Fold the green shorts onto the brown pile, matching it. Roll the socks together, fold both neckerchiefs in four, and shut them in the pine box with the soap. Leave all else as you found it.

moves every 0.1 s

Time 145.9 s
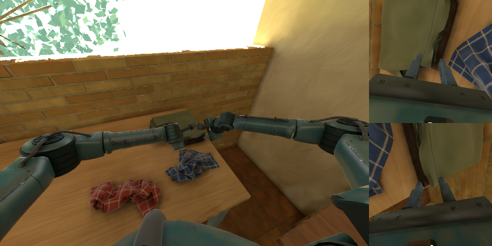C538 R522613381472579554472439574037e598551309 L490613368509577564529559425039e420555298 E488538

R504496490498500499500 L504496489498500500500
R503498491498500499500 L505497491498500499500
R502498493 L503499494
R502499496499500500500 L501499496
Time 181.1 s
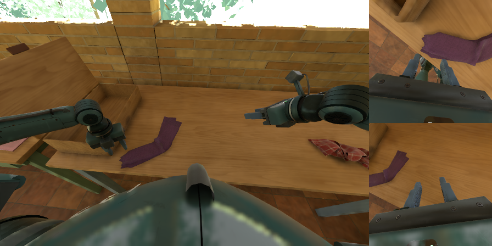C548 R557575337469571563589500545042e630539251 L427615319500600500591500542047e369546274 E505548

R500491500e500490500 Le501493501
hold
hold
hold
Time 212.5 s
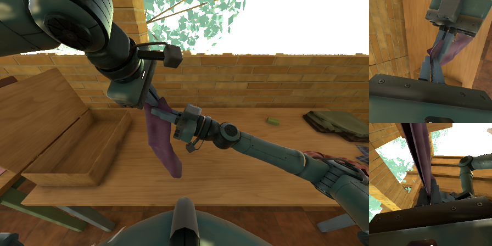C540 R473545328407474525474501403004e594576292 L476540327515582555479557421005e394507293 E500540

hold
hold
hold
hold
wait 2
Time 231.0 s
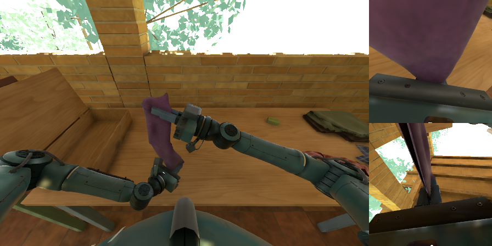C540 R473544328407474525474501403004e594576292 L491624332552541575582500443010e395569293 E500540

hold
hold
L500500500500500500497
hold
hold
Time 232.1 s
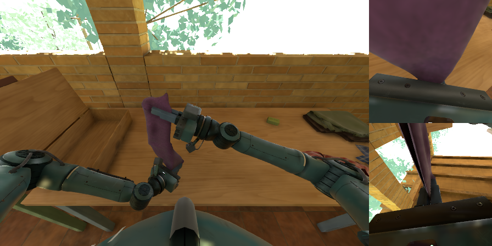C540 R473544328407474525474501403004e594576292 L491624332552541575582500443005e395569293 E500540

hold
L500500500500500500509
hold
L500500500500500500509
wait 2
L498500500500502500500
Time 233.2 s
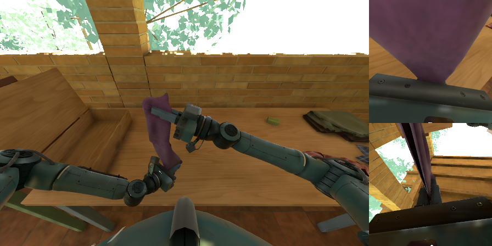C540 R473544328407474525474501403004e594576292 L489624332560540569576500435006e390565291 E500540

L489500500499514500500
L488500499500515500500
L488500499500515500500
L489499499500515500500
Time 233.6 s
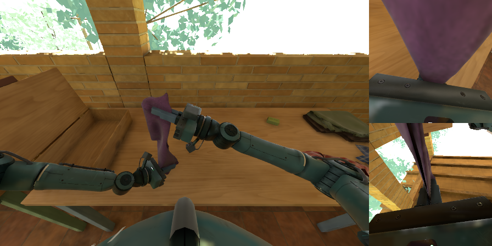C540 R473544328407474525474501403004e595576292 L484624331573541555560500420006e383561285 E500540

L490500499499514500500
L494500498499512500500
L493501499500509501500
L491502500500507502500
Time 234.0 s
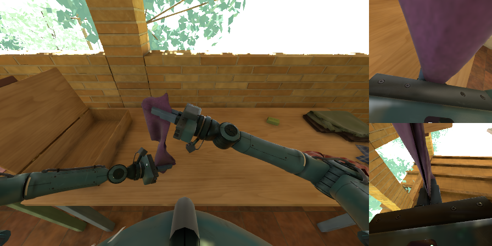C540 R473544328407474525474501403004e594576292 L480624331581542541545500411006e378569273 E500540

L490501501500506501500
L491499501500509500500e503522479
L489499500500512500500
L487499499500514500500
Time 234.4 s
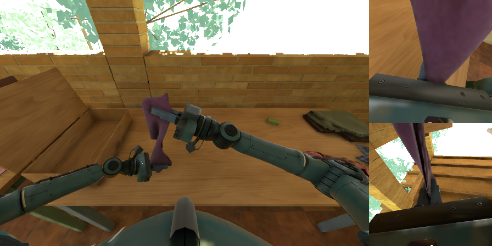C540 R473545328407474525474501403004e594576292 L476625331585543529532500405006e378578264 E500540

L487498500500515500500
L488498501500515500500
L488498501500515500500
L487498501500515500500
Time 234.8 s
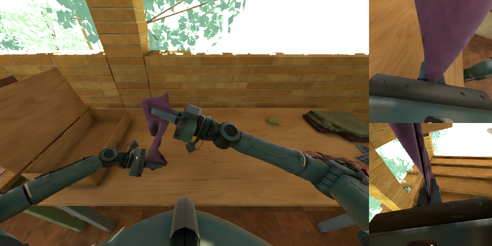C540 R473545328407474525474501403004e594576292 L470624331590543510511501401006e380579266 E500540

L486497501500514500500
L486497501499514500500
L486497501499515501500
L488497501500514501500
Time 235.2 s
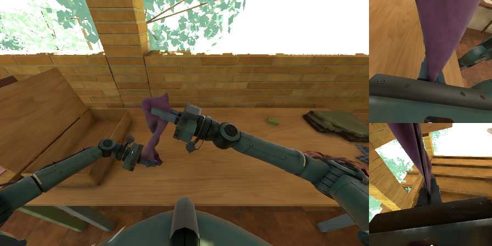C540 R473545328407474525474501403004e594576292 L464623332590543490489500401006e383579272 E500540

L489497501500512500500
L491498501500509500500
L493499501500506500500
L497500500500504500500
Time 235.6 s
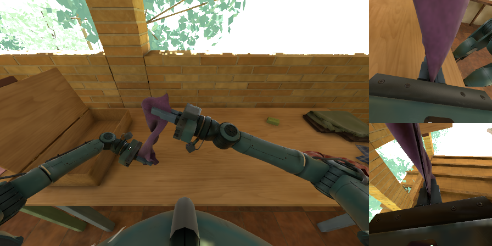C540 R473545328407474525474501403004e594576292 L460622332587544478475500403006e386578276 E500540

hold
L500500500
hold
hold
hold
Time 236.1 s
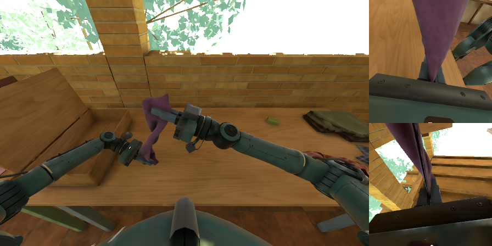C540 R473545328407474525474501403004e594576292 L460622332587544477474500403006e386578277 E500540

R501499500507502498500 L500499500
R501499500515504496500 L501498500
R500500500523506494500 L501498501
R500500500529508492500 L501498502
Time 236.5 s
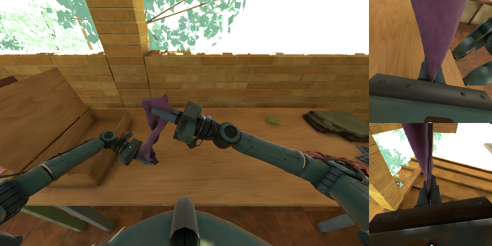C540 R473544328407474525468527409004e594576291 L460621332587544477474500403006e386578277 E500540

R500500500532509491500 L501498502
R500500500533509491500 L501498502
R500500500533508491500 L501498501
R500500500533509491500 L501497501
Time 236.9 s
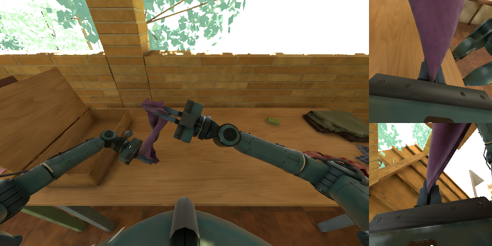C540 R473545329407474525464570438004e594576291 L460620333587544477474500403006e386578278 E500540

R500500500532509491500 L501496502
R500499500532509491500 L501496502
R501499500532509491500 L501497501
R501500500533509491500 L502497501e499496502
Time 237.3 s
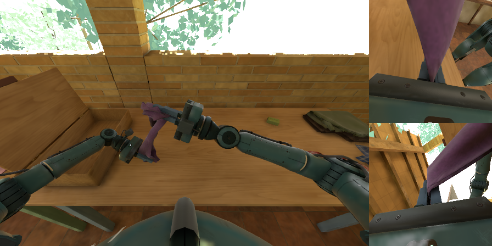C540 R474544329407474525469594483004e595574292 L461619334587544477474500403006e387577278 E500540

R500500499533508491500 L502496501
R499499499532508491500e495514495 L501496502
R500499500532509491500 L501496502
R500501501533509491500 L502495501
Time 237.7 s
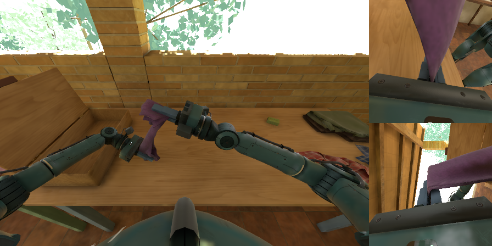C540 R473545328407474525483593533004e593578290 L462617334587544477474500403006e386576279 E500540

R500500500533509491500 L502494501
R501500500533509491500 L501494502
R501500500532509491500 L502494501
R500499500533509491500 L502493501
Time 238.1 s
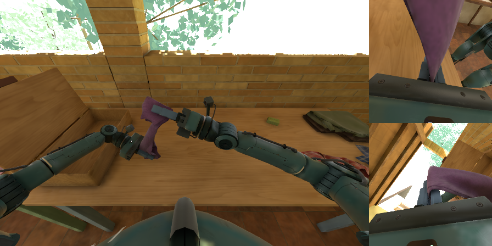C540 R474545329407474525502567574004e594577291 L463614335587544477474500403006e386576280 E500540

R500499500533508491500 L502493501
R500500500533508491500 L502493501
R500500500532509492500 L503493501
R500500500531509492500 L502493502
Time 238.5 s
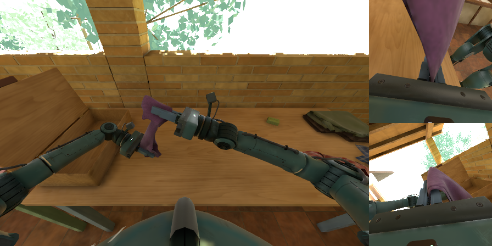C540 R473545328407474525519524595004e594576292 L464611335587544477474500403006e386575280 E500540

R500500500526507493500 L501495501
R501500500519505495500 L501496501
R501500500510503497500
hold
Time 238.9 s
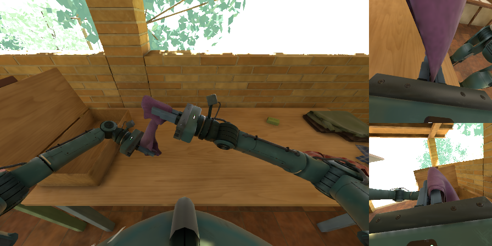C540 R474545329407474525526499597004e595576291 L464609336587544477474500403006e386574280 E500540

hold
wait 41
R500500500501500500500 L501500500
R500500500504501499500 L502500499
R500500500509502498500 L504499498
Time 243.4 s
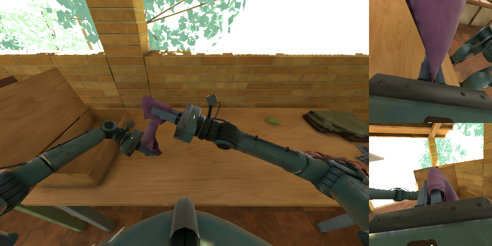C540 R474545329407474525526497596004e595576291 L464609336587544477474500403006e386574281 E500540

R500500500514504496500 L507499498
R500500500518505495500 L509499498
R500500500519505495500 L510499497
R500500500520505495500 L509499497
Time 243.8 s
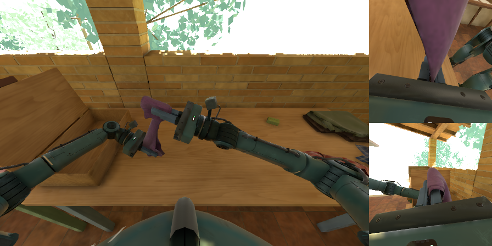C540 R473545329407474525532473591004e595576292 L468609335587544477474500403006e387575281 E500540

R500500500520506495500 L509499498
R500500500520506495500 L510498498
R500500499519505495500 L510498497
R500500500519505494500 L510499497
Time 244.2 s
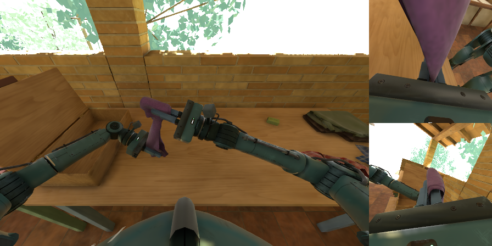C540 R473545328407474525536446576004e594576291 L472608333587544477474500403006e388576281 E500540

R500500500516504495500 L508499498
R500500500511503497500 L505499499
R500500500506502499500
hold
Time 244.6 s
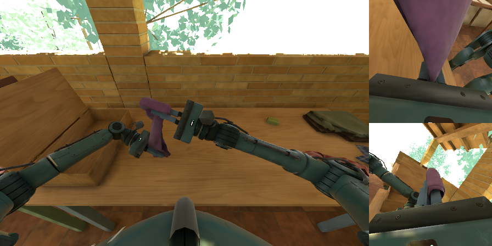C540 R473545329407474525536432563004e594576291 L474608333587544477474500403006e388576282 E500540

L500500500
hold
hold
R500500500507502498500 L501499500
R500500500515504496500 L501497499
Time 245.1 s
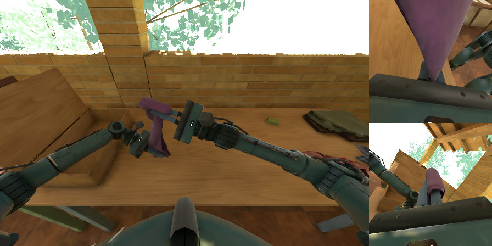C540 R473545329407474525536427558004e594576291 L475608333587544477474500403006e388576282 E500540

R500499500523506494500 L501495499e497495501
R500500500530508492500 L501494500
R500500500533509491500 L501495500
R500500500533509491500 L501495500
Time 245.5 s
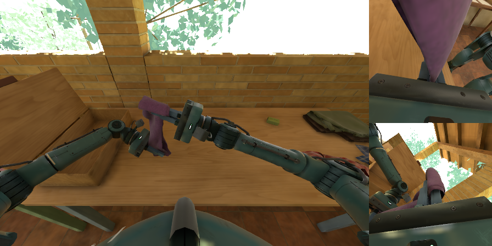C540 R473544329407474525531406517004e594576292 L475605333587544477474500403006e387574282 E500540

R500500500533509491500 L501495500
R500500500533509491500 L502494500
R500500500532509492500 L502494499
R500500500532508492500 L502493499
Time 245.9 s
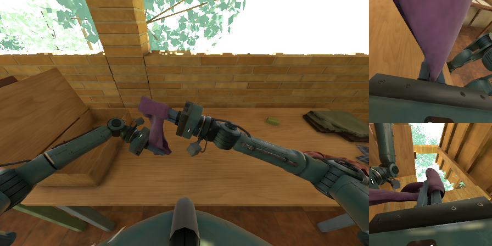C540 R473544329407474525517407467004e594576291 L476603332587544477474500403006e387574282 E500540

R500500499533508491500 L502493500
R500500500533509491500 L502492500
R500500500532509491500 L502492499
R500500500531508492500 L502492499
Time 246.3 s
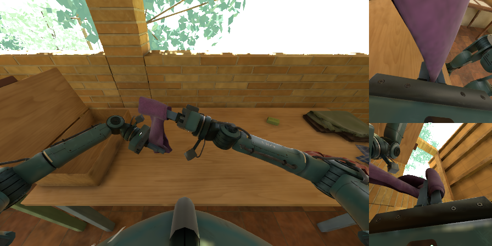C540 R473544328407474525499433426004e595576292 L477600332587544477474500403006e387573283 E500540

R500500500526507493500 L502493500
R500500500519505495500 L501495500
R500500500510503497500
R500500500
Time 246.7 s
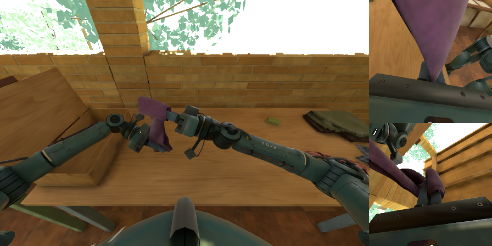C540 R473544329407474525489452413004e595575292 L477598332587544477474500403006e387572283 E500540

L500500500
hold
hold
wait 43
R500500500507501499500 L501498500
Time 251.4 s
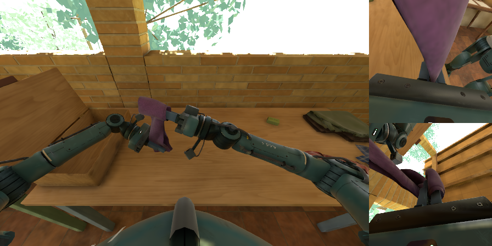C540 R473544328407474525489453413004e595575292 L477598332587544477474500403006e387572283 E500540

R500500500514503497500 L501496500
R500500500521506494500 L501493500
R500500500527508493500 L501492499
R500500500530508492500 L501492499
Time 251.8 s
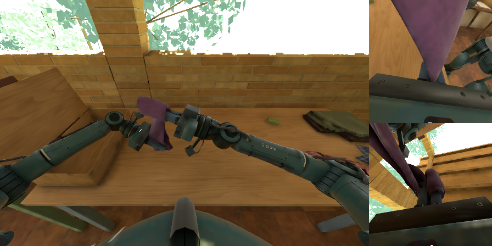C540 R473544328407474525478486404004e595576292 L478595332587544477474500403006e387571283 E500540

R500500500530508492500 L501492500
R501500500530508492500 L501491500
R500500500530508492500 L502491500
R500500500530508492500 L502491500
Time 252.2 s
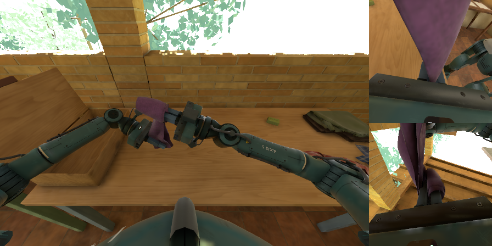C540 R473544328407474525467532411004e595575292 L478591332587544477474500403006e386570284 E500540

R500500500530508492500 L502492500
R500500500530508492500 L501492499
R500500500530508492500 L501491499
R500500500530508492500 L501491500
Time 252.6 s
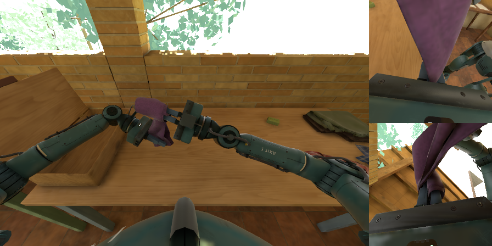C540 R473544328407474525464570439004e595575292 L479588332587544477474500403006e386569284 E500540

R500500501530508492500 L502491500e498494502
R500500501530508492500e500499500 L502492500
R500500500529507492500 L501493500
R500500500523506493500e503490504 L501494499
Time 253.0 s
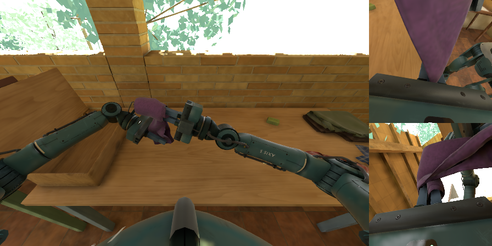C540 R473545328407474525469592479004e595575292 L479584332587544477474500403006e386567285 E500540

R500500501517505495500 L501496499
R500501501509503497500 L500498500
R501501500503501499500
hold
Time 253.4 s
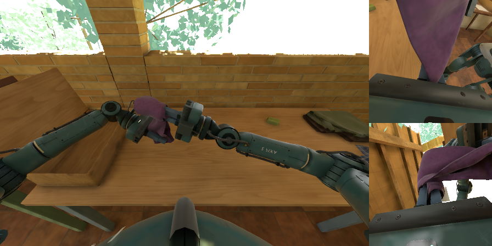C540 R474545329407474525471595490004e596571294 L479584331587544477474500403006e386567285 E500540

R500500500
hold
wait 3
R500499499506501499500e497509497 L500499500
R499499499513503497500e492524491 L499498500
